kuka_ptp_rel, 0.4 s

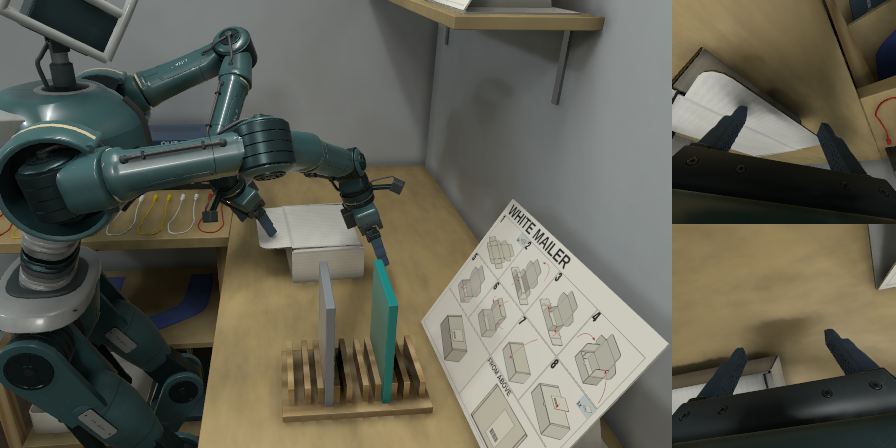R joints 102 8 -122 70 -87 56 65, 605 -42 87, 34 -1 -94, -2 -100 0, 100. L joints 114 9 -123 127 79 -81 151, 356 95 101, 40 33 -85, -59 81 4, 90. Torso joints 386. Base. Camera 294 -1061 664, 19 88 -44, 98 -20 2

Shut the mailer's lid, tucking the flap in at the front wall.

R: PTP_REL {A1 -5.28, A2 -15.67, A3 1.78, A4 -16.88, A5 2.48, A6 3.50, A7 -0.53}
L: PTP_REL {A1 -5.35, A2 11.82, A3 -1.51, A4 6.00, A5 -15.95, A6 8.18, A7 1.44}
SET_torso({t1 1.3})
